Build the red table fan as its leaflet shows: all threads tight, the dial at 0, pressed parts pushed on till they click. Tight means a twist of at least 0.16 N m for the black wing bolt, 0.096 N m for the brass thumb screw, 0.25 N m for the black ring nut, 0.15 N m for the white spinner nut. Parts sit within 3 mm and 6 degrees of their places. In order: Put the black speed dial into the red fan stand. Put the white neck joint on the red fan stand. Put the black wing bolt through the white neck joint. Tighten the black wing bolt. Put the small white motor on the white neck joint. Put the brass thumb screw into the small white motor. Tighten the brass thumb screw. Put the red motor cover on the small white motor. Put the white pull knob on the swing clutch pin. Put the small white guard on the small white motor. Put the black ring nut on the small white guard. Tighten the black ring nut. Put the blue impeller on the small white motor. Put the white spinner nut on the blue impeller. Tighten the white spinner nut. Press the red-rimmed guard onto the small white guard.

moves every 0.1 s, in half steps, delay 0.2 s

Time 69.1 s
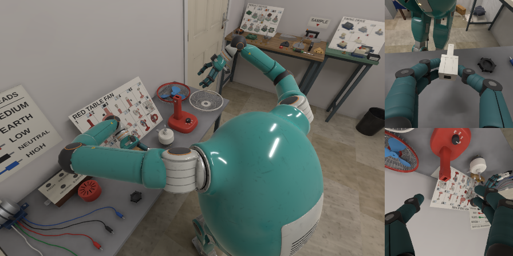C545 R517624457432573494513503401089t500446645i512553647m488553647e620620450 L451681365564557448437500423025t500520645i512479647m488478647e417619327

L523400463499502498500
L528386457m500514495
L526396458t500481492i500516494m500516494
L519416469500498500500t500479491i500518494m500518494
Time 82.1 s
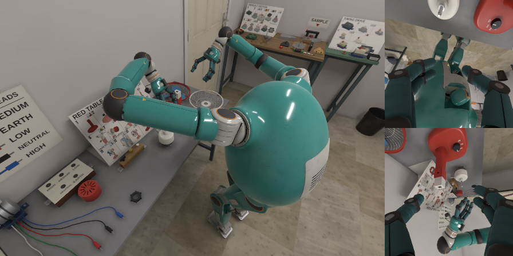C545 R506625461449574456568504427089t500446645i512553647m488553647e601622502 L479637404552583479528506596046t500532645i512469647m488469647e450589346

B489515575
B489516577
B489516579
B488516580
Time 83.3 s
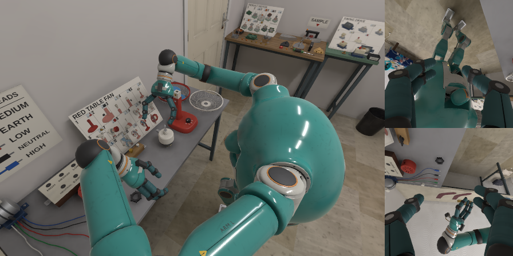C545 R469625373486574434598504483089t500446645i512553647m488553647e517622461 L481637311554583515465506593046t500532645i512469647m488469647e496589244

B495507534
B496505524
B498503515
hold
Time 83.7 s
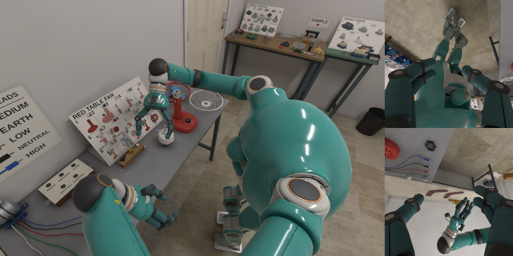C545 R469625356493574433600504494089t500446645i512553647m488553647e507622449 L488637296552583521455506589046t500532645i512469647m488469647e510589231

hold
hold
hold
hold
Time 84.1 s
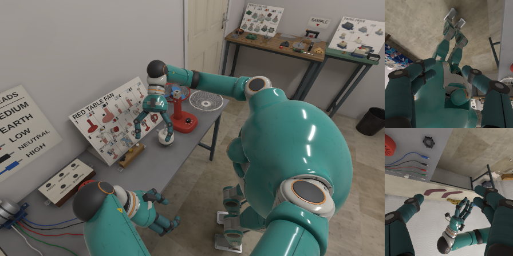C545 R468625356494574433600504495089t500446645i512553647m488553647e506622448 L488637295552583521454506589046t500532645i512469647m488469647e511589230

hold
R500500500
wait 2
R452520516515514494500t500512500i500492500m500492500
R402544532533528488500t500516500i500488500m500489500
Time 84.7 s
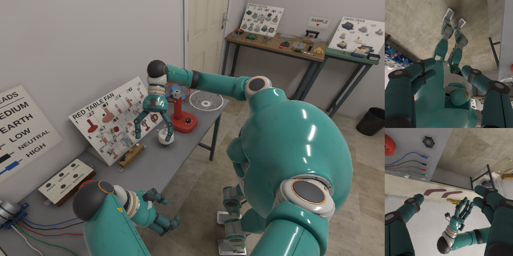C545 R469625355494574433600504495089t500446645i512553647m488553647e506622448 L488637295552583521454506589046t500532645i512469647m488469647e511589230

R390560536538530487500t500513500i500488500m500489500
R396572534536528488500t500505500i500488500m500489500
R405584533533528488500t500501500i500488500m500488500
R411592531532526489500t500502500i500488500m500488500
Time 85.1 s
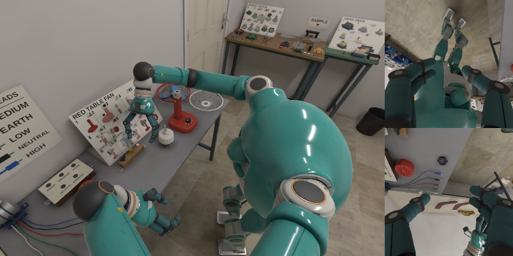C545 R449635363490587452597498477065t500460645i512541647m488542647e500615440 L488637295552583521454506589046t500532645i512469647m488469647e511589230

R419598528530524490500t500510500i500488500m500488500
R425598523527522493500t500512500i500495500m500494500
R439590518521518495500t500512500i500495500m500494500
R453574514516514495500t500503499i500496499m500496499
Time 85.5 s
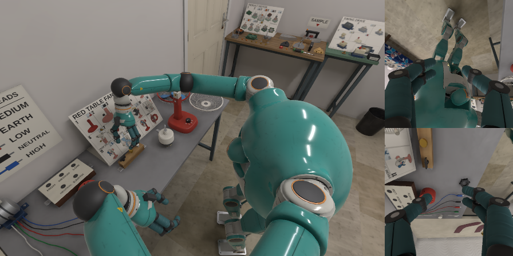C545 R431656370492596475591497459046t500465646i512528647m488529647e495615425 L488637295552583521454506589046t500532645i512469647m488469647e511589230

R470552510512508499500t500509497i500489497m500488497
R484532505507504500500t500503499i500498499m500497499
R492514503t500510498i500495499m500495499
R498504501501502502500t500499502i500504502m500504502
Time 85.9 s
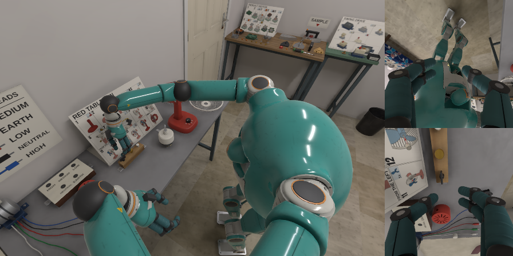C545 R422670373494599486587499451028t500475644i512520645m488521645e493617414 L488637295552583521454506589046t500532645i512469647m488469647e511589230

Rm500504501
hold
R498504501t500499500i500501500m500500501
R494528509t500504499i500497499m500496499
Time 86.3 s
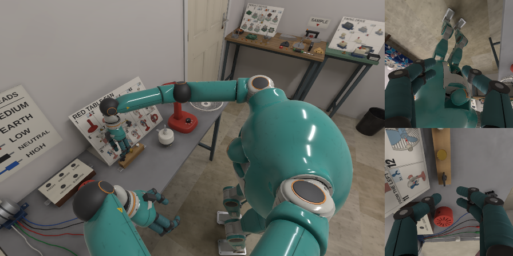C545 R422671374493599487587499450030t500476646i512523647m488523646e493617414 L488637295552583521454506589046t500532645i512469647m488469647e511589230

R489554515500502500500t500502500i500498500m500497500
R491564514t500504499i500497499m500497499
R493560508t500499500i500501500m500501500
R496548501t500499500i500500501m500501500
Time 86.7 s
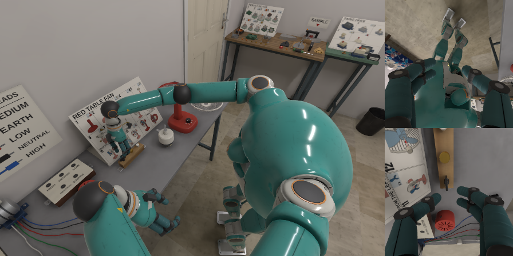C545 R420680376493599487586499449025t500478645i512521646m488521646e493621412 L488637295552583521454506589046t500532645i512469647m488469647e511589230

R496536498i500500501
R498526497
R499516498
R499512498
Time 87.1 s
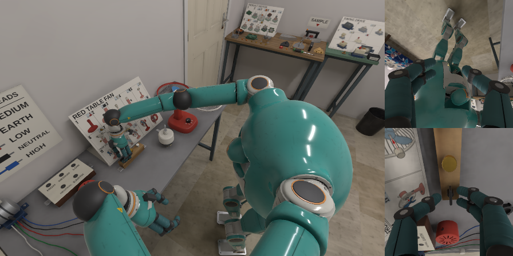C545 R419688376493599487586499449026t500478645i512521647m488521646e493624408 L488637295552583521454506589046t500532645i512469647m488469647e511589230

Rt500503500i500497500m500497500
Rt500504501i500497501m500496501
Ri500497501m500496500
Rt500504500m500495500
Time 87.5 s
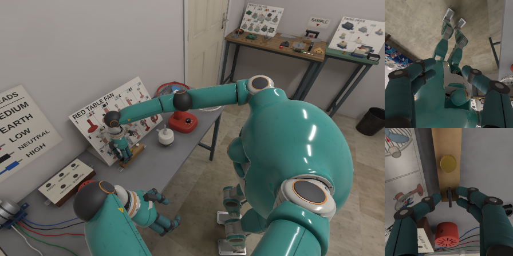C545 R420689376494599487586499449024t500479645i512520646m488520646e493624407 L489637295552583521454506589046t500532645i512469647m488469647e511589230

Rt500506500i500497501m500495500
Rt500506500i500496501m500495500
Rt500505500i500501501m500495500
Rt500501500m500495500
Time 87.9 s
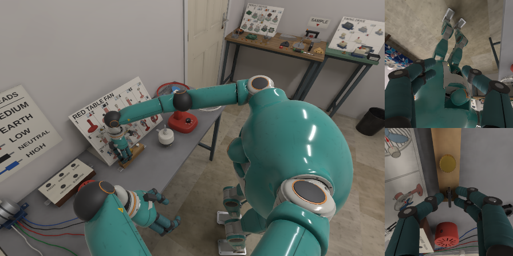C545 R420688376494599487586499449014t500485646i512519646m488514647e493624407 L489637295552583521454506589046t500532645i512469647m488469647e511589230

Rt500500499m500495500
Rm500495500
Ri500501501m500495500
Rt500505498i500498500m500497498
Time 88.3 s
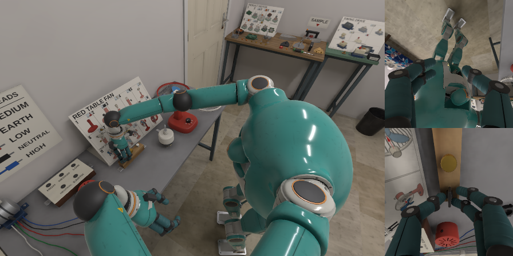C545 R419688376494599487586499449012t500486646i512520646m488509647e493624407 L488637295552583521454506589046t500532645i512469647m488469647e511589230

Rt500515494i500491498m500491495
Rt500516493i500489497m500490495
R498508501t500513494i500488497m500490496
R498496501t500513494i500488497m500489495
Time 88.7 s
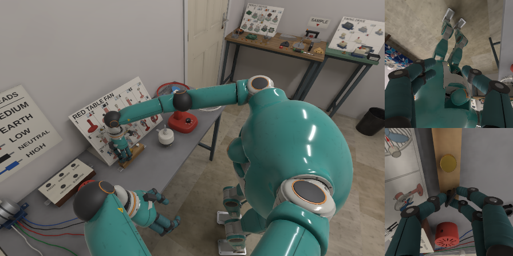C545 R419689376494599487586499449004t500491644i512519645m488505645e493624407 L488637295552583521454506589046t500532645i512469647m488469647e511589230

R498482501i500488497
R498464501t500515493i500488496m500488494
R500454500
R500452500
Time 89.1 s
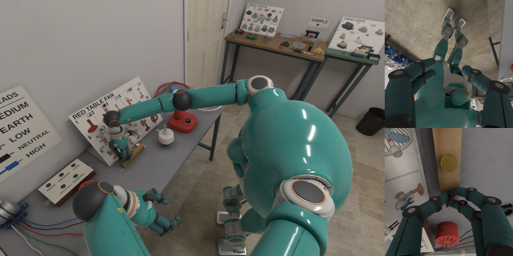C545 R419686376493599487586499449003t500491644i512517645m488505645e493623410 L488637295552583521454506589046t500532645i512469647m488469647e511589230

R500456500t500514493
R498474501
R500492500
hold
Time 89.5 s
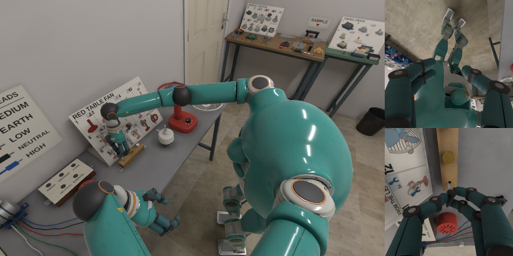C545 R419676376493599487586500449002t500491644i512517645m488505645e493618411 L488637295552583521454506589046t500532645i512469647m488469647e511589230

hold
R516476533501480504500
R535450564503460510500
R544438584503452510500t500515493i500487496m500487494
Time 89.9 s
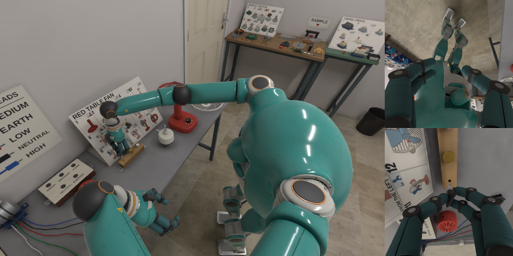C545 R420675376493599487587500451002t500491644i512517645m488505645e493618416 L488637295552583521454506589046t500532645i512469647m488469647e511589230

R549432590502450509500t500518491i500485495m500485493e536486613
R553430595502450509500t500520489i500484494m500483491
R556430600498450507500t500521488i500483493m500482491
R557430605494454505500t500522488i500482493
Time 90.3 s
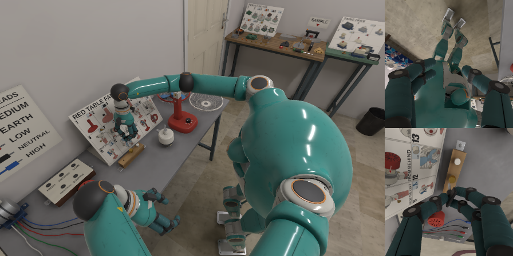C545 R429661395490598486599508485002t500491644i512517645m488505645e501615442 L488637295552583521454506589046t500532645i512469647m488469647e511589230

R560434605490458503500
R561436607487460502500
R561440607481462504500
R564444607476464508500
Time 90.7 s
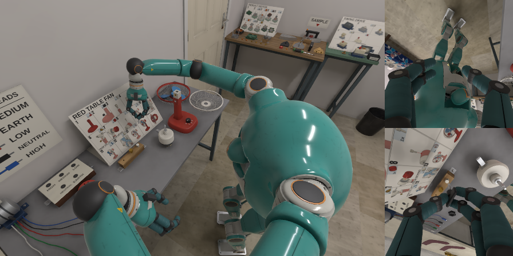C545 R442646417491597477598513518001t500492644i512517645m488504646e515609462 L488637295552583521454506589046t500532645i512469647m488469647e511589230

R565448606474466512500
R566454603470468517500
R566462600468468521500
R563470595466470525500
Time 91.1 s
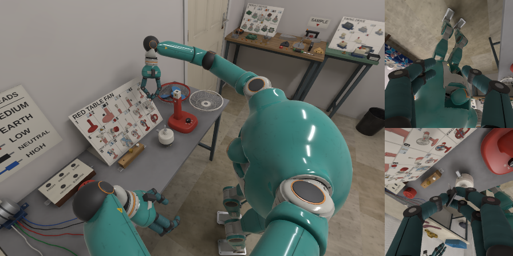C545 R457634440492590458588526539001t500492644i512517645m488505646e534606476 L488637295552583521454506589046t500532645i512469647m488469647e511589230

R560478588467472529500
R558486579470474534500
R554494570474476536500
R551502562477478539500
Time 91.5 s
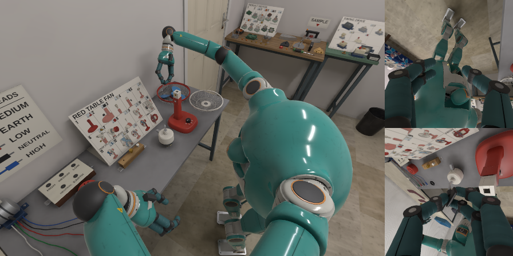C545 R471627460486574435570554547001t500492644i512517645m488505646e551603483 L488637295552583521454506589046t500532645i512469647m488469647e511589230

R547510554480482540500
R544520547481484541500
R543528538482486543500
R541540532485488543500e543544508
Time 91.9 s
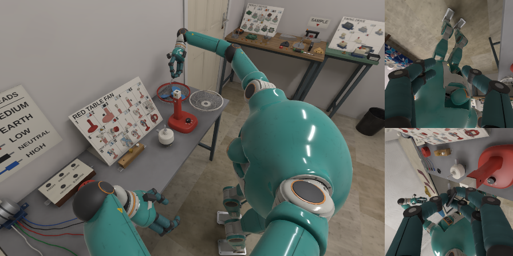C545 R482628473477557421542579544001t500492644i512517645m488505646e563604485 L488637295552583521454506589046t500532645i512469647m488469647e511589230

R538550524484490546500e539564506
R535564514483494547500
R531576502483496547500
R524586492484498542500
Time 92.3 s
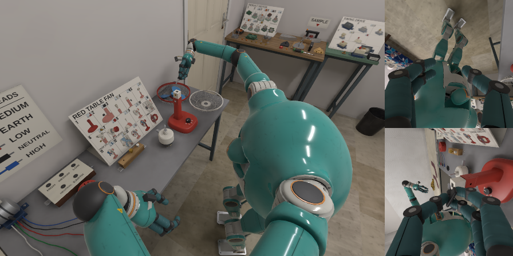C545 R490636479467536413508593536001t500492644i512517645m488505646e572616486 L488637295552583521454506589046t500532645i512469647m488469647e511588230

R515578484484500536500
R509564481486500525500t500516492i500486495m500485493
R504542485491500514500t500514493i500488495m500487493
R501522492496500508500
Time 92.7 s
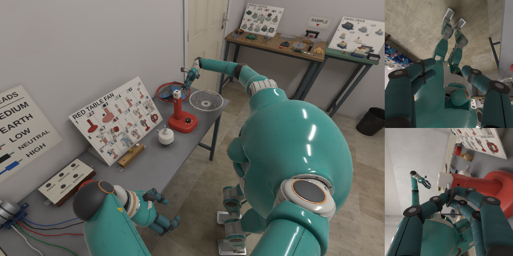C545 R495654476460514410479595524001t500492644i512517645m488505646e577635483 L488637295552583521454506589046t500532645i512469647m488469647e511589230

hold
hold
hold
R498504494500502500500
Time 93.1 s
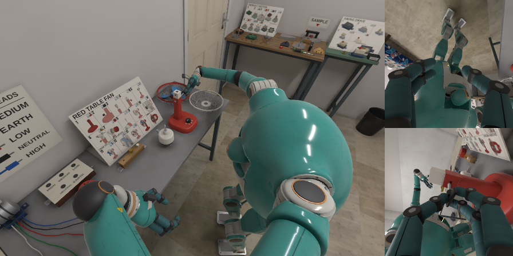C545 R495658475459509409474594521002t500491644i512517645m488505646e577638482 L488637295552583521454506589046t500532645i512469647m488469647e511589230

R496506488500504500500
R498508487
R497508490498502501500
R498506494
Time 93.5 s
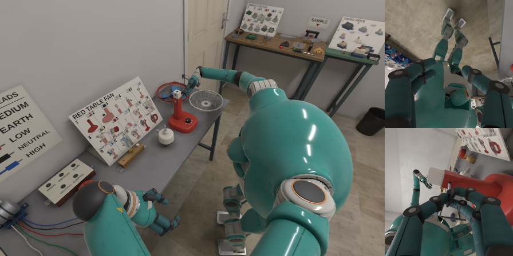C545 R494659473458509410474594522002t500491644i512517645m488505646e578639482 L488637295552583521454506589046t500532645i512469647m488469647e511589230

hold
hold
R499498498
R496498495
R497500492
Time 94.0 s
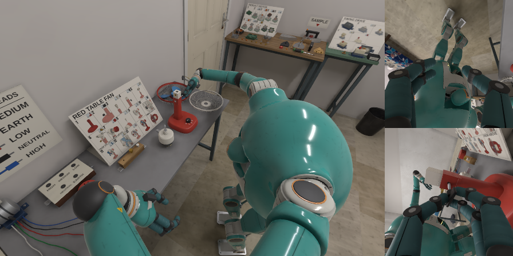C545 R494659472457508410474594521002t500491644i512517645m488505645e579640482 L488637295552583521454506589046t500532645i512469647m488469647e511589230

R496500491t500517492i500486495m500485493
R496500491t500519490i500484494m500484492
R493500490t500521488i500482493m500482490
R493500490
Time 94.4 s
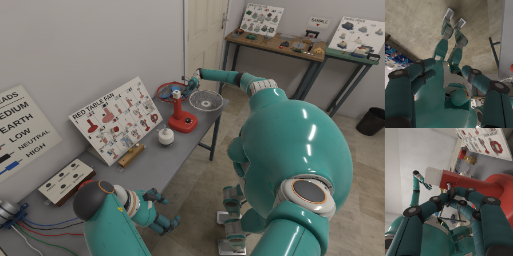C545 R493659471457508410474594521002t500492644i512517645m488505646e579640482 L488637295552583521454506589046t500532645i512469647m488469647e511589231

R496500491
R497502492
R498502497
hold
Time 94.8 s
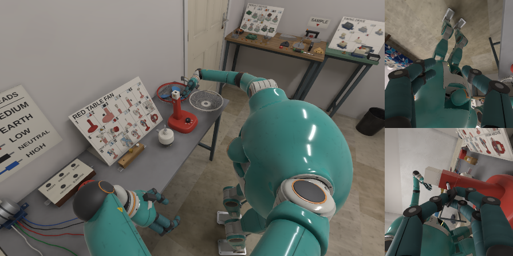C545 R493659469457508410474594521001t500492644i512516645m488505646e579640481 L488637295552583521454506589046t500532645i512469647m488469647e511589230

hold
R499498498
R497494500502500499500
R497492500503500498500
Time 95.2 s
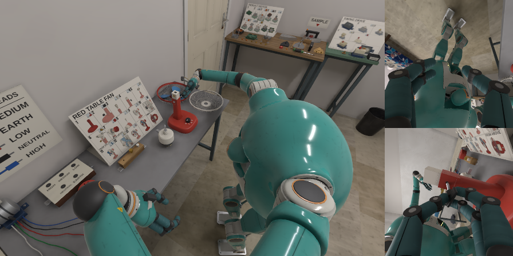C545 R493659469457508410474594521001t500492644i512516645m488505646e579640481 L488637295552583521454506589046t500532645i512469647m488469647e511589230

R497492500503498498500
Rt500518490i500484493m500483491
R499498498500500500500t500515493i500486495m500486493
Rt500517491i500485494m500484492
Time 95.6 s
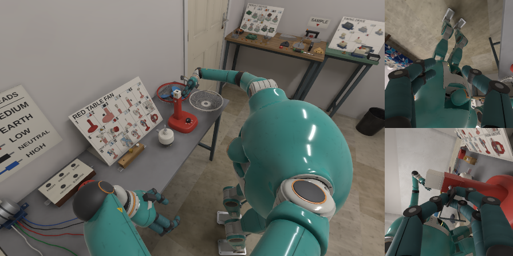C545 R492658469458510410475594523001t500492644i512516645m488504645e579638482 L488637295552583521454506589046t500532645i512469647m488469647e511589230

Rt500520489i500483493m500483491
R500500500t500515492i500487495m500487493
R502502503497500502500t500514493i500488496m500488494
R505504506494500505500
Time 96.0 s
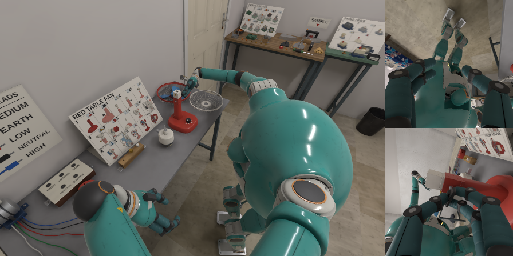C545 R492658469457510410475594523002t500491644i512516645m488504645e579638482 L488637295552583521454506589046t500532645i512469647m488469647e511589230

R507506510491500504500
R507506510491500504500
R506504508492500506500
R506504508492500506500
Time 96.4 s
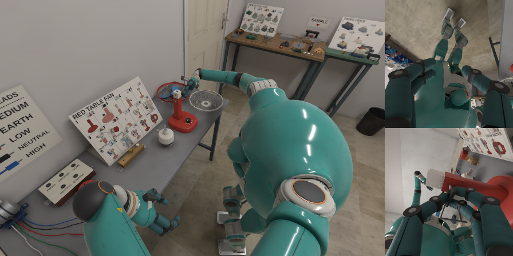C545 R493659471457505410473594518002t500491644i512516645m488504645e578641481 L488637295552583521454506589046t500532645i512469647m488469647e511589230

R502504503
R499504496
R496502495
R496500498
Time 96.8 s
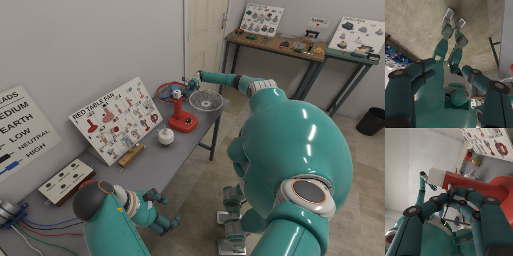C545 R494659472457499410470594514002t500491644i512516645m488504645e577643480 L488637295552583521454506589046t500532645i512469647m488469647e511589230

R499498498
R502496499
hold
R502498499
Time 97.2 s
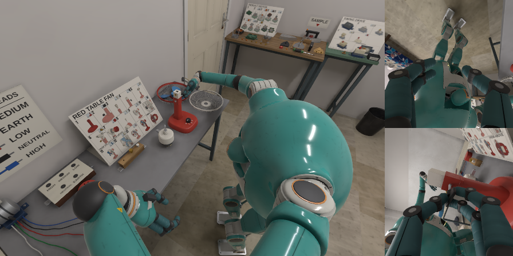C545 R494659471457499410470594514002t500491644i512516645m488504645e577643480 L488637295552583521454506589046t500532645i512469647m488469647e511589230

R500502497
R500502497
hold
R499502498
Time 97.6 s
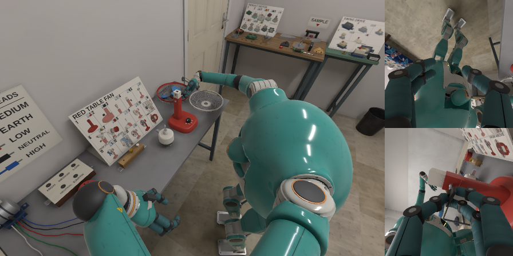C545 R494659471457499410470594514002t500491644i512516645m488504645e577643480 L488637295552583521454506589046t500532645i512469647m488469647e511589230

R498502497
R496498495
R496498495
R498498497
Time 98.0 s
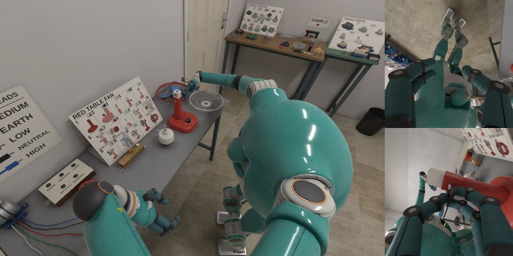C545 R493659470457499410470594514002t500491644i512516645m488505645e577644480 L488637295552583521454506589046t500532645i512469647m488469647e511589230

R499500496
hold
R500500500
hold
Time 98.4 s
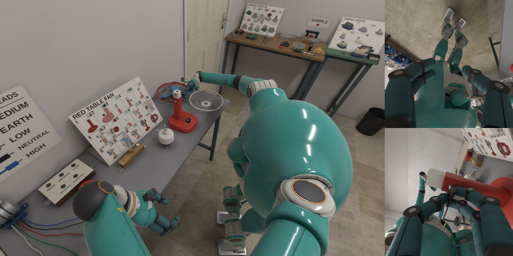C545 R493659470457499410470594514002t500491644i512516645m488505645e577644480 L488637295552583521454506589046t500532645i512469647m488469647e511589230

hold
R500500497
R499500496500502500500
R497500492
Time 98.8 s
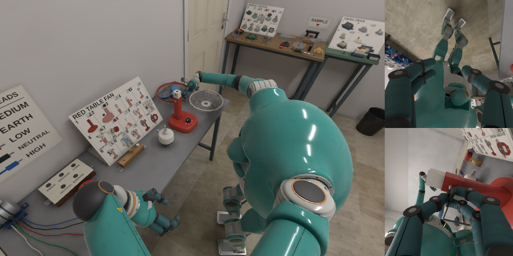C545 R493659470457499410470594514002t500491644i512516645m488505645e577644480 L488637295552583521454506589046t500532645i512469647m488469647e511589230

R496500491
R496500491
R495500489
R495500489
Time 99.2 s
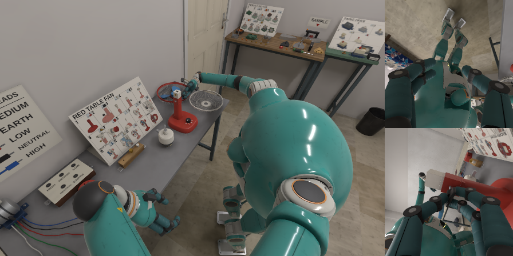C545 R492659468456499410470594514002t500491644i512516645m488505645e578644480 L488637295552583521454506589046t500532645i512469647m488469647e511589230

R496500491
R496500491
R496500491
R497498492t500517491i500486495m500486493
